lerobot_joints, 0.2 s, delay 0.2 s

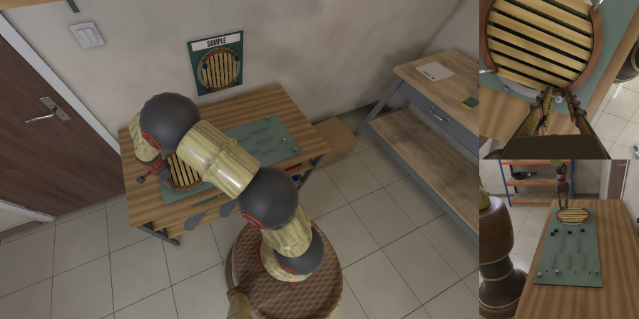R joints -32 31 30 87 0 31 100, 533 318 49, 1 0 -100, -92 -38 -1, 29. Torso joints 243. Camera 40 168 938, 46 -21 -86, -41 -91 1
{"j1.pos": -32.3, "j2.pos": 31.0, "j3.pos": 29.9, "j4.pos": 87.0, "j5.pos": 0.0, "j6.pos": 31.2, "j7.pos": 99.8, "grip.pos": 22, "t1.pos": 242.7}

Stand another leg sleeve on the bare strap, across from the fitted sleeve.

{"j1.pos": -31.7, "j2.pos": 27.9, "j3.pos": 29.4, "j4.pos": 88.8, "j5.pos": 0.0, "j6.pos": 33.0, "j7.pos": 99.2, "grip.pos": 22, "t1.pos": 242.8}
